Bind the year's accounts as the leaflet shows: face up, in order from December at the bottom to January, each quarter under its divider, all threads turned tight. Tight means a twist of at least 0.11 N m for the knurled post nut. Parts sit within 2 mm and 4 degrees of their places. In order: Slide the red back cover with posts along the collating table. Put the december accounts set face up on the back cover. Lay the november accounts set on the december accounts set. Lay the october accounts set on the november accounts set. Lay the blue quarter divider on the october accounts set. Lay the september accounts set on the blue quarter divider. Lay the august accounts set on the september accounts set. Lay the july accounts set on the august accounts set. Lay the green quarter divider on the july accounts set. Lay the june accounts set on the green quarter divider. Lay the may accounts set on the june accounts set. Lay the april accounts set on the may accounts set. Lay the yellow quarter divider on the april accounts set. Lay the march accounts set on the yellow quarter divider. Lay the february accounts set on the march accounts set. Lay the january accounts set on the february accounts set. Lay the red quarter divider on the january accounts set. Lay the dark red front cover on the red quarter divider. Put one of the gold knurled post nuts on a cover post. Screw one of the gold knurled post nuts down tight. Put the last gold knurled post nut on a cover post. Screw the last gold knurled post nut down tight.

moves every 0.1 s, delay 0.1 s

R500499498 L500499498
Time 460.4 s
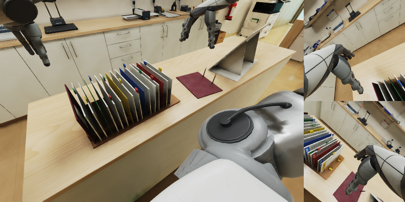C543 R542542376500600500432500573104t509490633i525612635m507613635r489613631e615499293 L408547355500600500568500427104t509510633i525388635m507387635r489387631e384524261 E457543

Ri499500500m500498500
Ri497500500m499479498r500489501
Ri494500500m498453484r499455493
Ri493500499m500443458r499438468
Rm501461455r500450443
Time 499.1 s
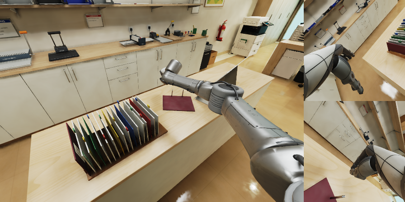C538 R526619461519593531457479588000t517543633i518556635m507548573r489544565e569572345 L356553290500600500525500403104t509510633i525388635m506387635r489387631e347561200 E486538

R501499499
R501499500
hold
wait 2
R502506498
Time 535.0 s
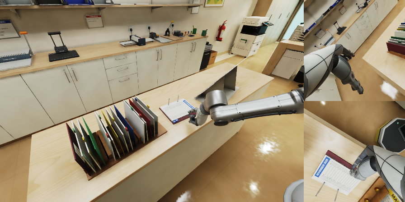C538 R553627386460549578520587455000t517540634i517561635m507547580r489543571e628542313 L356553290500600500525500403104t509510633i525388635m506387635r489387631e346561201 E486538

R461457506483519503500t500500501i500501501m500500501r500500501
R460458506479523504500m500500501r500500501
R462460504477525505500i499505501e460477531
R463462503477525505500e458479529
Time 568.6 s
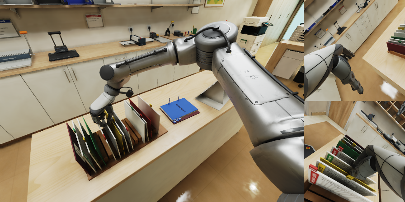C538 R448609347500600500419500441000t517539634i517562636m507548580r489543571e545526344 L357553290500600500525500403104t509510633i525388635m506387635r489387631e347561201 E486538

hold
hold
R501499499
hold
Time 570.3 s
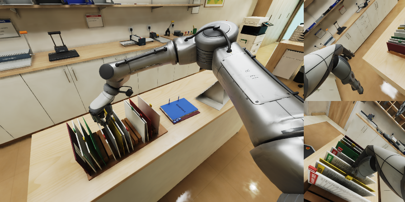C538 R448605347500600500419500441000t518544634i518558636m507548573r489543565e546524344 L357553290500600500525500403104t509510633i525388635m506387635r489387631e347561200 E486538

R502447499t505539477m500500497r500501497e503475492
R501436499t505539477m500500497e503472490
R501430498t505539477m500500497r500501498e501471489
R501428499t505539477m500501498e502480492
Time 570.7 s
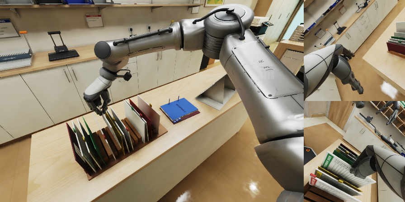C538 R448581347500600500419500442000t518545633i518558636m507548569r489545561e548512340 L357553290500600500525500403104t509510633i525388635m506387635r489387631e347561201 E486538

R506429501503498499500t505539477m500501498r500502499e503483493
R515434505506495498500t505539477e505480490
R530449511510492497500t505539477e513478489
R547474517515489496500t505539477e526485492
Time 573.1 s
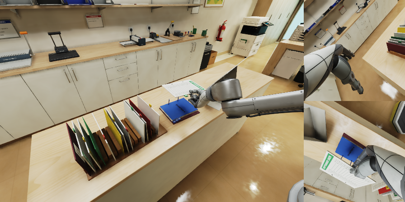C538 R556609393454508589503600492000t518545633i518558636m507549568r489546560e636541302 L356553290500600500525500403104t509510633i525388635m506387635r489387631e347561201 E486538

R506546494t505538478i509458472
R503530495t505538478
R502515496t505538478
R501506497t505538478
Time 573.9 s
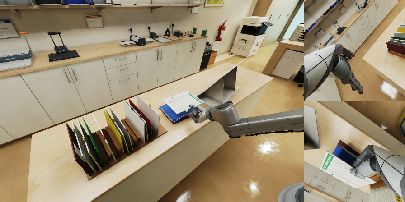C538 R557623392452507588503600494000t518545633i518558636m507549568r489546560e636551303 L356553290500600500525500403104t509510633i525388635m506387635r489387631e347561201 E486538

Rt505538478
Rt505538478
Rt505538478
R500499499t505538478
Rt505538478
Rt505538478
R500499499t505538478
Rt505538478
R500499500t505538478
R497500505499500500500t505538478
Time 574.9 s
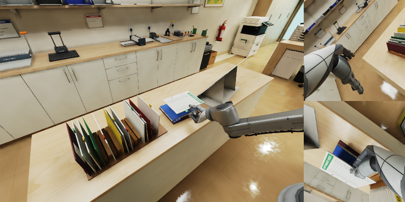C538 R557623392452507588503600494000t518545633i518558636m507549568r489546560e636551303 L356553290500600500525500403104t509510633i525388635m506387635r489387631e347561201 E486538

R493501511497500499500t505538478
R491501513496500498500t505538478
R493501513496501498500t505538478
R496502508497501499500t505538478
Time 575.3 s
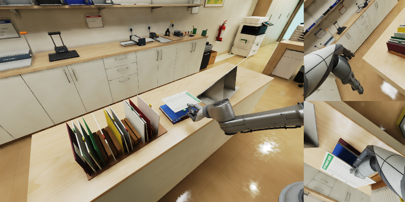C538 R554624397452512587505599489000t518545633i518558636m507549568r489546560e633549308 L356553290500600500525500403104t509510633i525388635m506387635r489387631e347561201 E486538

R499502502t505538478
R500504499499500500500t505538478
R501507499499500499500t505538478
R501507499499500499500t505538478
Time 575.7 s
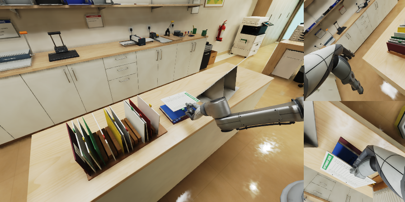C538 R553626398453514587505599487000t518545633i518558636m507549568r489546560e631550310 L356553290500600500525500403104t509510633i525388635m506387635r489387631e347561201 E486538

R501505499499500499500t505538478
R500503499t505538478
R499502499t505538478
R500502499t505538478
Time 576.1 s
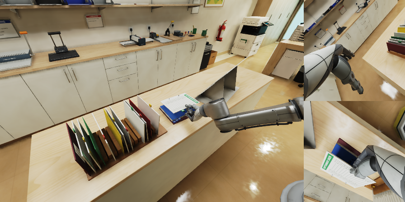C538 R553629398453516587507599486000t518545633i518558636m507549568r489546560e631551311 L356553290500600500525500403104t509510633i525388635m506387635r489387631e347561201 E486538

R501502500t505538478
R501501500499500500500t505538478
Rt505538478
Rt505538478
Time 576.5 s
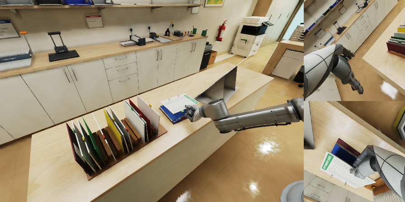C538 R554630398453517587507599485000t518545633i518558636m507549568r489546560e630551311 L356553290500600500525500403104t509510633i525388635m506387635r489387631e347561201 E486538

Rt505538478
Rt505538478
Rt505538478
R500500499499500500500t503529485i507466481
R500505499498500498500t501511496i502488495
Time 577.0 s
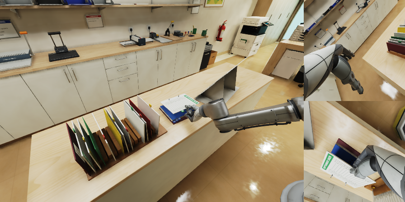C538 R554630398453517587507599484000t518545633i518558636m507549568r489546560e630550311 L356553290500600500525500403104t509510633i525388635m506387635r489387631e347561201 E486538

R500510500496500497500t500500499i500501500
R500514500495500496500t500500499
R500513500494500496500t500500499i500501500
R502509497492500495500
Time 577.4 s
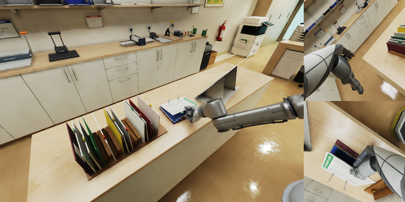C538 R553635398454524585511597479000t517543633i518560636m507549568r489546560e627549315 L356553290500600500525500403104t509510633i525388635m506387635r489387631e347561201 E486538

R503504494489500494500t500499500i500501499
R503501492486500493500e480467516
R504500491486500492500e478466516
R505499491491500494500t499497501m500498513r500497511e486477509
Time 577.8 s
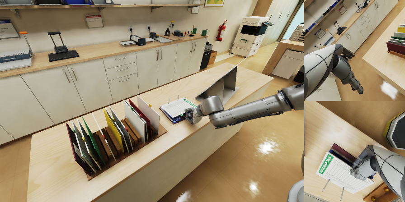C538 R554637396456541580519591464000t517542633i518562635m507549568r489546560e621538320 L356553290500600500525500403104t509510633i525388635m506387635r489387631e347561201 E486538

R506498488t500502500i501494499m500498512r500497510
R509494482t500505499i501492498m500500506r500499505
R508485478499501500500t500506498i501493497m500500497r500501498
R494471479499502501500t499497501i499505501m500500502r500500502
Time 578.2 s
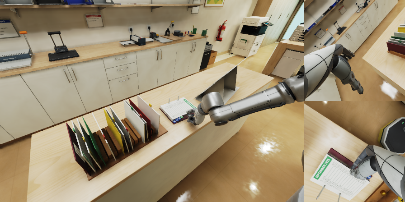C538 R558636390458547577523588459000t517543633i518557634m507547578r489544569e623534316 L356553290500600500525500403104t509510633i525388635m506387635r489387631e347561200 E486538

R475457483498503501500m500500502
R460449489494506501500m500500502
R452446494490510502500m500500501
R449447496487515503500
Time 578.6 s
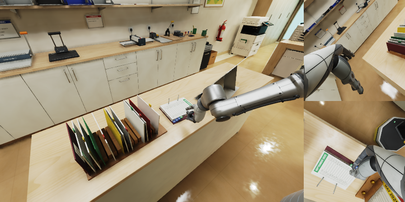C538 R544616384463552577517585451000t517540634i517562635m507547579r489544571e619523317 L356553290500600500525500403104t509510633i525388635m506387635r489387631e347561201 E486538

R447449494485518503500
R444454489483519503500e449463521
R441460485482519504500e446467520
R438467481482519504500e445475520
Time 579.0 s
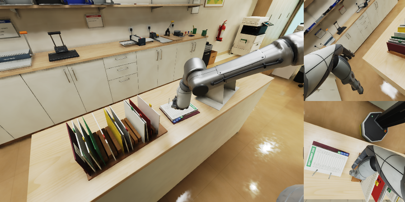C538 R526600380478565572500574433000t517540634i517562635m507547580r489544571e600508325 L356553290500600500525500403104t509510633i525388635m506387635r489387631e347561201 E486538

R436474478482519504500e445483519
R436481475483519504500e445489518
R437486473483519504500e448494516
R438491470482519505500e449498514
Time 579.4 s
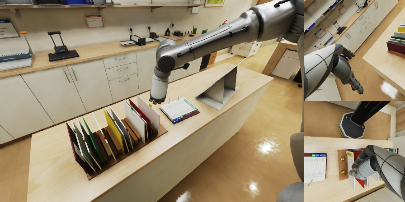C538 R501591371492581559477556420000t517540634i517562635m507547580r489544571e579502331 L356553290500600500525500403104t509510633i525388635m506387635r489387631e347561201 E486538

R439495469482519505500e451503513
R439497469483519505500e452506511
R439498469483519505500e453509510
R438499469483520505500e454511508
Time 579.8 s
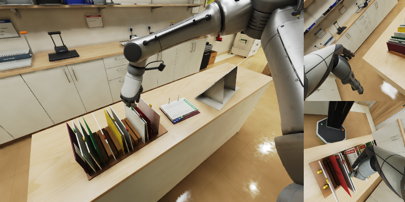C538 R473590356502594535449531420000t517540634i517562635m507547580r489544571e559503335 L357553290500600500525500403104t509510633i525388635m506387635r489387631e347561201 E486538

R439499469483520505500e456513507
R439499469483519505500e457514505
R439499468484518505500e460520506
R438500467486515505500
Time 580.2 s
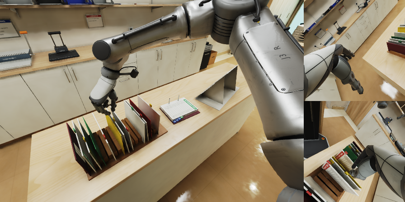C538 R448590342504599512427511432000t517540634i517562635m507547580r489544571e542508337 L357553290500600500525500403104t509510633i525388635m506387635r489387631e347561201 E486538

R440503468489512505500
R449512472493508503500
R462520478496504502500e463516495
R478522487499502502500e476514497
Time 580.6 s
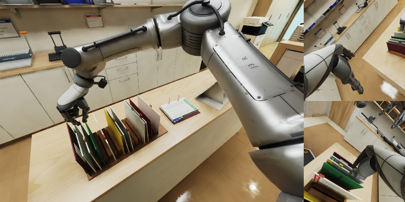C538 R427595331502600500420502441000t517540634i517562635m507547580r489544571e526515336 L357553290500600500525500403104t509510633i525388635m506387635r489387631e348561201 E486538

R491517494500501502500e488512500
R499509498
R501504499
hold
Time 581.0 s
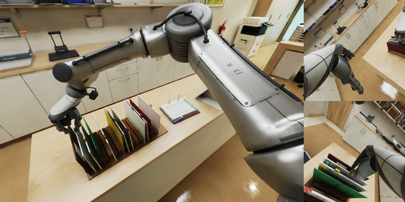C538 R424599330500600500419500441000t517540634i517562635m507547580r489544571e523517336 L357553290500600500525500403104t509510633i525388635m506387635r489387631e347560201 E486538

hold
hold
hold
hold
